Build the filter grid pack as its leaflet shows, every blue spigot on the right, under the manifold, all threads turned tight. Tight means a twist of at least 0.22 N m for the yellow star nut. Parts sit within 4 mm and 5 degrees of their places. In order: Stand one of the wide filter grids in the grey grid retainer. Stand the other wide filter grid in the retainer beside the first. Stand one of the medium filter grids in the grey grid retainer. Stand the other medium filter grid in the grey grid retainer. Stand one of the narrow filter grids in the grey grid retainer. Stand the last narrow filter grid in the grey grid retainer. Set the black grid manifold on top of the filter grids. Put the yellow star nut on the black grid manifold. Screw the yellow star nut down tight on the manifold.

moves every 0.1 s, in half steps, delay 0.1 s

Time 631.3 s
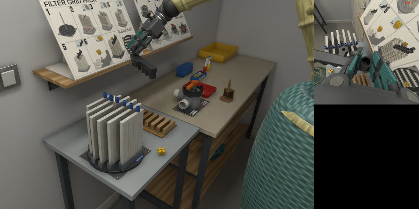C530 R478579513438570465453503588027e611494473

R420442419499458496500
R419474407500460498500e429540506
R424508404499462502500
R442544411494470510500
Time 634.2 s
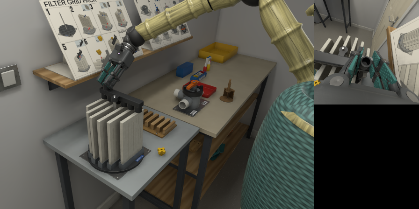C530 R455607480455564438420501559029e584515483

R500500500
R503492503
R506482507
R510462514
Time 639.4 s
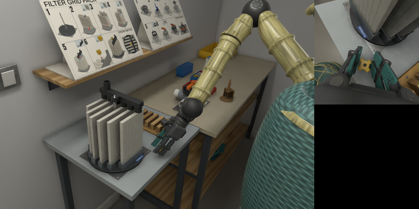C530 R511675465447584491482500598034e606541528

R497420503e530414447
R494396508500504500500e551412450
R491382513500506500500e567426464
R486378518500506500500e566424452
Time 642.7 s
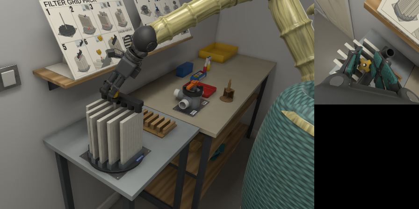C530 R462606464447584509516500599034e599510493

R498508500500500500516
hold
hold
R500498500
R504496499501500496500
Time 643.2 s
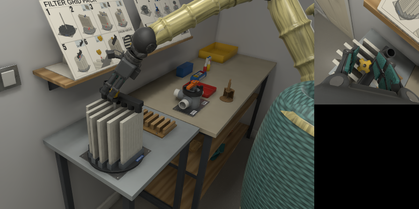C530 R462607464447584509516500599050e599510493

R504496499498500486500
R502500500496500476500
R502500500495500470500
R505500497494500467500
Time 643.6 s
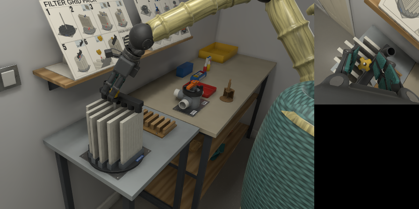C530 R463607464458591507517500599050e595515496

R507500496495500464500
R505502497495500464500
R506506499493500465500
R504504499494500468500
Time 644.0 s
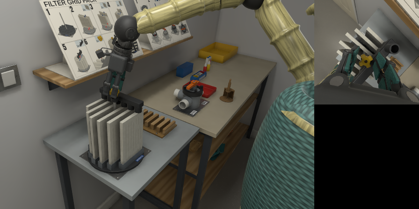C530 R464607463483598503516500599050e586522496

R504504499496500474500
R503502497497500482474
hold
hold
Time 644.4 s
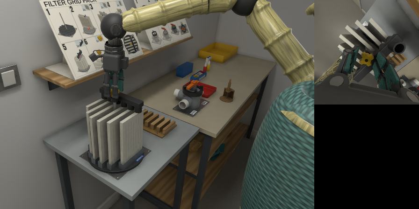C530 R465608463499600500516500599047e580525494

R502500500
R502500500500524498500
R502500500500568498500e501478471
R501500498500596500500
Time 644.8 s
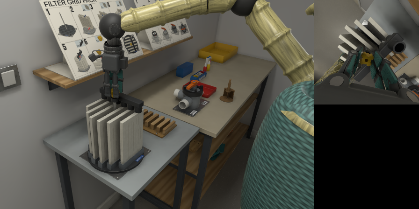C530 R465608463500600500524500597034e580524493

R501500498500606498500
R501500498500608498500
R501500498500606500500
R501500498500606500500
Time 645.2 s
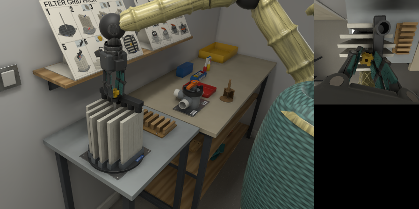C530 R465608463500600500584500554034e580516482

R500500498500608498500
R500500498500604498500
R499500496500594500500e495484458
R500500498500590500500e498496486
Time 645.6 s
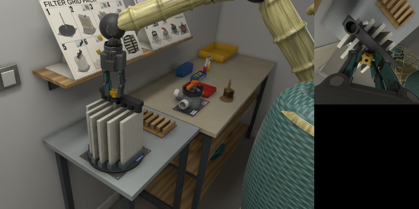C530 R465608463500600500597500477034e580509467

R500500498498588500500e499500494
R498500499500588500500e500500498
R498500499500588500500e499502504
R498500499498588500500e500502506
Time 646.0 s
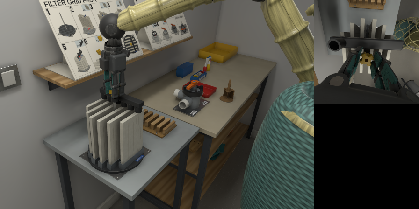C530 R465608463500600501554500416034e579509465

R498500499498588500500e500500502
R498500499498588500500e500500502
R498500499498588500500e501502504
R498498499500588500500e502502508
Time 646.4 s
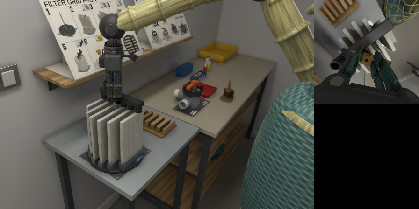C530 R465608463500600500489501401034e579509464

R498498499500588500500e501500506
R498498500499588502500e500500502
R498498500500588502500e500500502
R498498500500590500500e501502506
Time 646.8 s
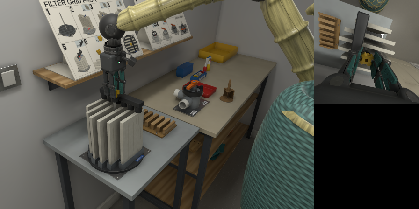C530 R465608463501600501430501429034e579509465

R498498500500590502500e500500502
R498498500500588502500e501498498
R498498500500582500500e500500500
R498498500500572502500e501500504
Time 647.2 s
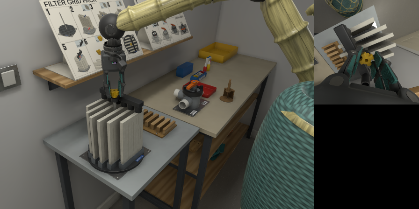C530 R465608463501600500402501481034e579509465

R500498500500546502500
R500498500500518500500
hold
R500498500500500502500
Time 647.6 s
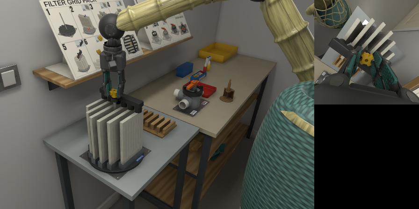C530 R465608463501600500401501516034e579509464

hold
R500498500500500502514
hold
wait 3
R500500500500500500500
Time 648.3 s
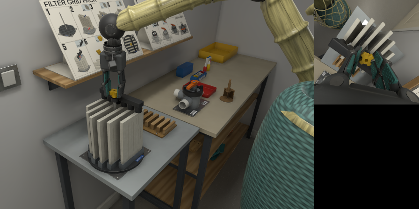C530 R465608463500600500401500516046e579508464

R500500500500498500500
R500500500500468500500
R500500500500428500500e506520554
R500502502500404500500
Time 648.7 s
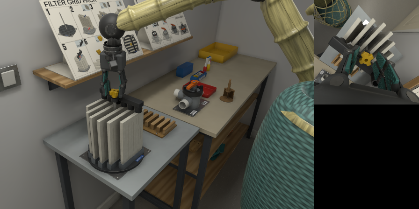C530 R465608463500600500400500499048e580510470

R500502502500398500500e503530569
R500500498500398500500
R500500498500400500500e501536562
R502502500500398500500
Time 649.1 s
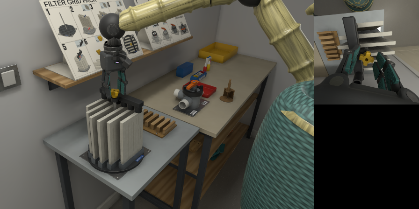C530 R465608463500600500429500429048e580517484

R500500502500398500500e498540556
R500500500500398500500
R500500498500398500500e495542547
R500500498500398500500
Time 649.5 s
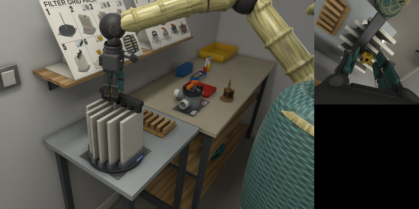C530 R465608463500600500499500400048e580526495

R500500500500398500500e494544541
R500502500500398500500
R500502500500398500500e493544537
R500500500502398500500
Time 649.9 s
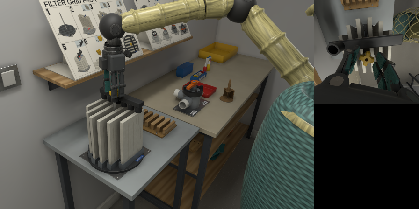C530 R465608463500600500563500422048e579533502

R500500500502398500500e491542529
R500500498500398500500
R500502500500398500500e492542527
R502500500500398500500
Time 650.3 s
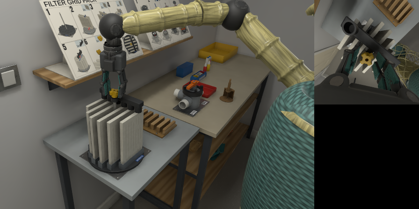C530 R465608463500600500600500499048e577544510

R500500500500398498500e490538519
R500500500500398500500
R500502498500398500500e492536517
R500500498502406500500
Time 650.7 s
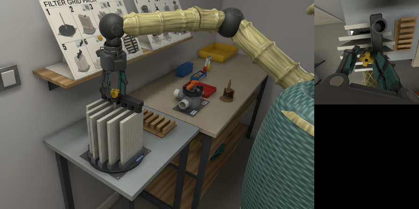C530 R465608463500600500572500569048e575552514

R500500500502416500500e492530510
R500500498500434500500
R500502500500456500476
R500500500500476500500
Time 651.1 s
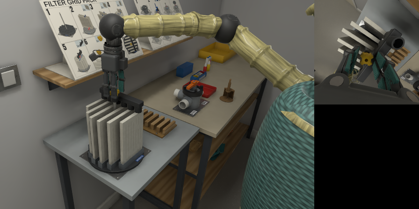C530 R465608463500600500523500597048e574557515

hold
hold
R500498502500502500500
R500498500500530500500e501494498
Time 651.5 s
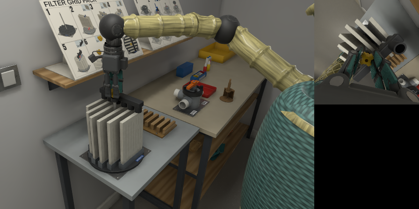C530 R465608463500600500516500599034e574557516

R500498500500572500500
R500498500500596500500e507470488
R500498500500600500500
R500498500500600500500e509466485
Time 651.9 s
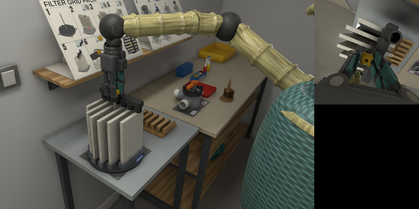C530 R465608463500600500565500576034e575551513

R500498500500600500500
R500498500500602500500e508464482
R500498500500602500500
R500498500500600500500e507464480
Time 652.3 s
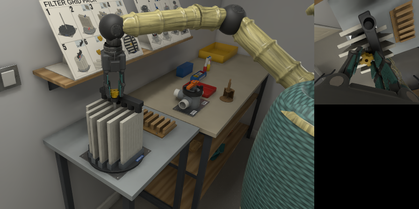C530 R465608463500600500600500509034e577543509

R500498498500600500500
R500498498500602500500e508462473
R500498498500602502500
R500498498500600500500e507462469
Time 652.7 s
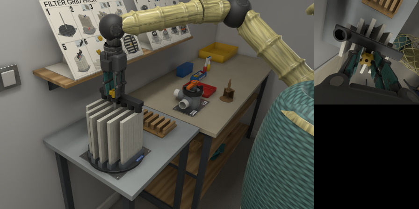C530 R465608463501600500578500437034e579535503

R498498499500600500500
R498498499500600502500e507458463
R498498499500600502500
R498498499500600500500e506460457
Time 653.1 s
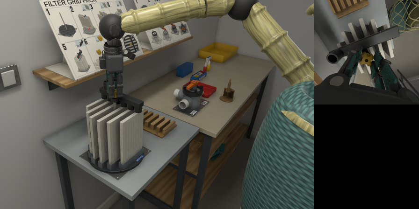C530 R465608463501600500522500403034e579528497

R498498499500600502500
R498498500500600502500e504460450
R498498500500602500500
R498498500500602500500e502464442
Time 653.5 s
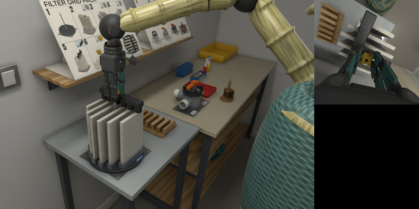C530 R465608463500600500441500419034e580518484

R498498500500600500500e500466442
R498498500502600500500e499468438
R498498500502602500500
R498498500500596500500e496474435
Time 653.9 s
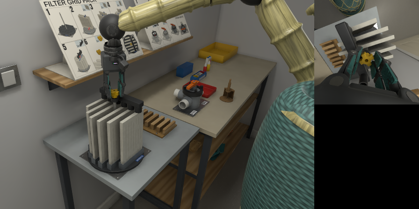C530 R465608463500600500403500474034e580512474

R500498500502590500500e498486461
R500496500502584500500e498494478
R500496500500574500500e500498492
R500496500500556500500e499498496
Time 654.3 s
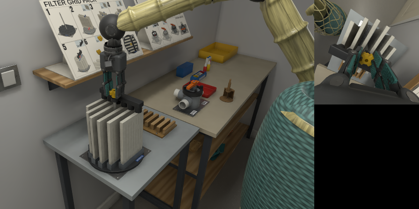C530 R465608463500600500412500548034e579509465

R500496500500528500500
hold
hold
hold
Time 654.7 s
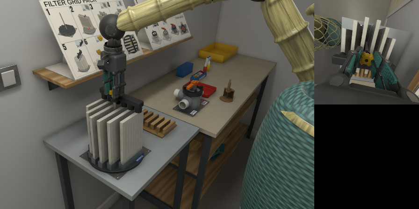C530 R465608463500600500423500564034e579509464

hold
hold
R502494500
hold
hold
R502494500500500500514
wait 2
R500500498
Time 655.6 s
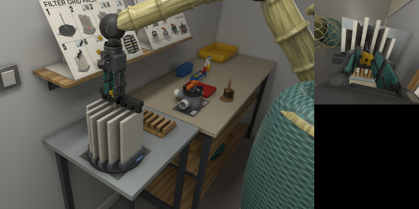C530 R465607463500600500423500564048e580508464

R498502499502480500500
R500502500502438500500e503516545
R502500500500408500500
R501502504500400498500
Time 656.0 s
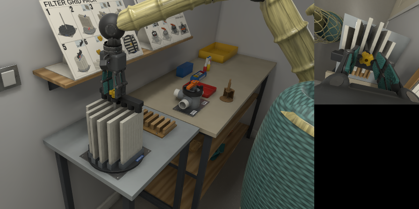C530 R465608463500600501407500537048e580511472

R500500500500398498500e501534568
R499500496500398500500
R500500500500398500500e501538562
R500500502500398500500
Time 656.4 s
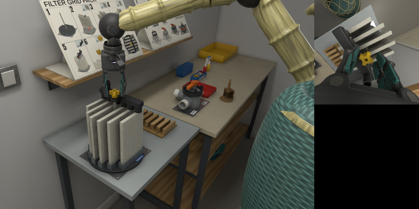C530 R465608463500600500404500471048e580516482

R500502500500398500500e497542554
R500502498500398500500
R500502500500398500500e495542547
R500500500500398500500
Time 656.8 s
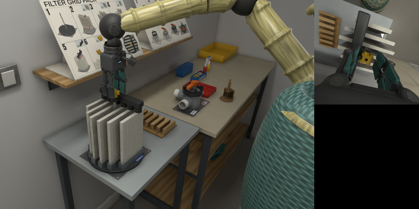C530 R465608463500600500453500412048e580525494

R500500500500398500500e493544539
R500500498500398500500
R500500500500398500500e492544535
R500500500502398500500
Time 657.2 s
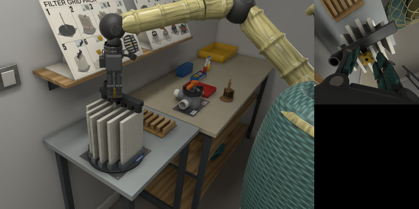C530 R465608463500600500538500407048e579537505

R500502500502398500500e490542527
R501500498500398500500
R500500500500398498500e492542525
R500500502500398500500
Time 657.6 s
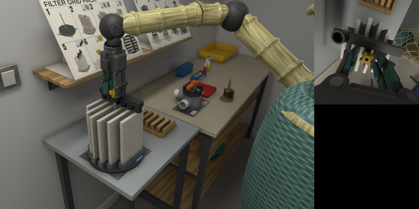C530 R465608463500600500588500452048e577543509

R500502500500398500500e492536518
R500500498502398500500e492538517
R500500498502402500500
R500500500500410500500e493530512
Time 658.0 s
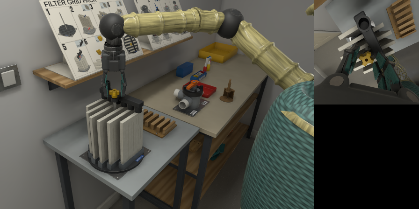C530 R465608463500600500596500527048e575552513

R502502500500428500500
R500500500500450500500
R500500498500470498476
Re496508501
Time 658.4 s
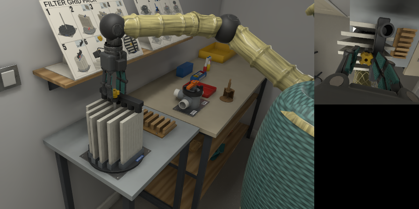C530 R465608463500600500566500575047e574556515

R500500498500498500500
hold
R500500500500520500500
R500500500500560500500e505482495
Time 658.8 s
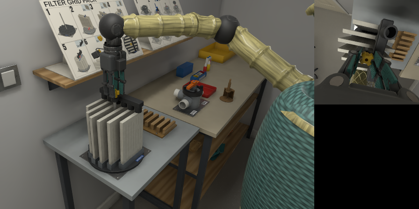C530 R465608463501600500565500576034e574556515

R500500500500592502500e508474492
R500500500500604500500
R500500500500604500500e509466485
R500500500500602502500
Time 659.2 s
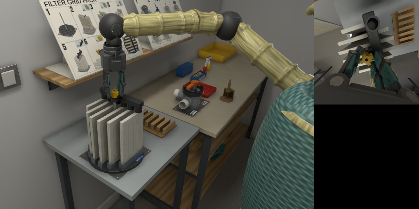C530 R465608463501600500596500528034e575551513

R500500500500602500500e508462482
R500500500500604500500e507464480
R500500498500604500500e509462477
R500500498502604500500e510460475
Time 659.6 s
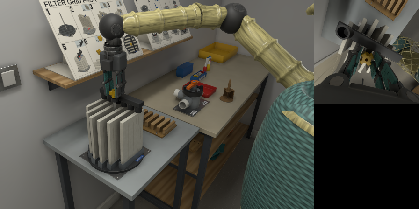C530 R465608463500600499588499452034e577544509

R500500498502604500500
R500500498500604500500e507458469
R500500498500602500500
R500500498500604500500e505460464
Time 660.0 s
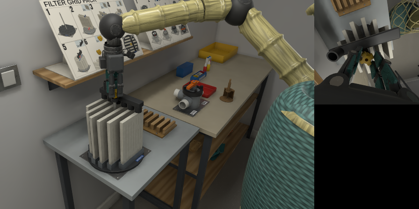C530 R465608463500600500518500402034e579532501

R500500498500604500500
R500500498500604500500e504460458
R500500498500602500500
R500500498500602500500e502460452
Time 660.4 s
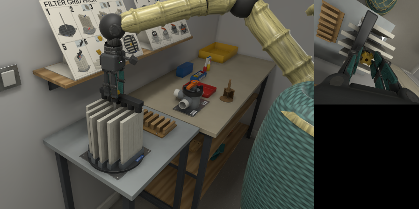C530 R465608463500600500443500418034e580523492

R500500498500604500500
R500498498500604500500e500462444
R500498498500602500500
R500498498500602500500e499468438
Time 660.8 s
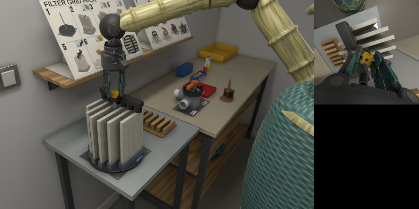C530 R465608463500600500401500483034e580515479

R500498498500604500500
R500498498500604500500e495472433
R500498498500596500500
R500498498500580500500e497490474
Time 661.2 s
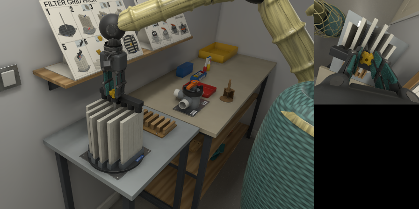C530 R465608463500600500413500550034e580510469

R500498498500556500500
R500498500500526500500e500498498
hold
hold
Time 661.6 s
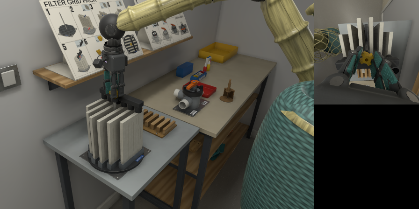C530 R465608463500600500442500581034e579509464

hold
hold
R500498498500500500514
hold
hold
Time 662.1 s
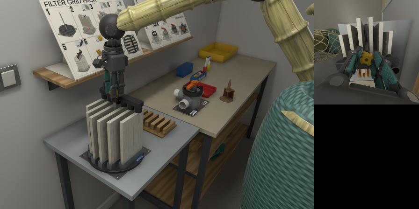C530 R465608463500600500442500582038e579509464

hold
R502500500500494500500
R502500500500460500500
R500500500500420500500e504522557
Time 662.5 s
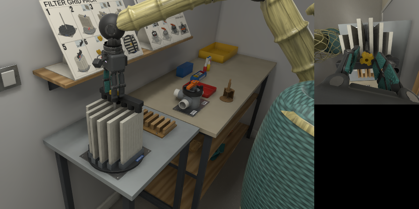C530 R465608463500600501438500578048e580509467

R500502502500402500500
R499502504500398500500e503534569
R500500500500398500500
R500500498500398500500e499536562
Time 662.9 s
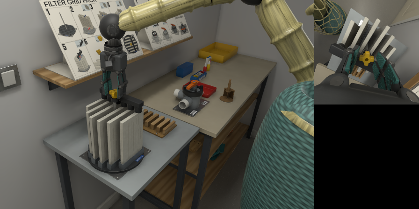C530 R465608463500600501403500525048e580514478

R502500500500398498500
R500502500500398498500e497542554
R500500500500398500500
R500500498500398500500e496542549
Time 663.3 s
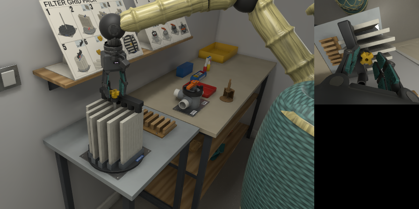C530 R465608463500600500419500441048e580524493

R500500500500398500500
R500502500500400500500e494544541
R500502500500398500500
R500500500500398500500e492544535
